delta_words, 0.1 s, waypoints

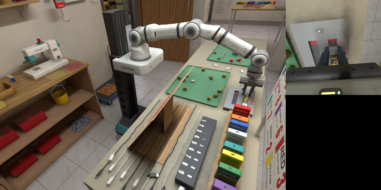R 565 608 762, 0 100 0, 85 0 -53, 21. Base. Camera 642, -5 59 80, 100 9 0

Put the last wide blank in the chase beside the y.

R left 1 up 1 tipaway 0 open 13 B500500500
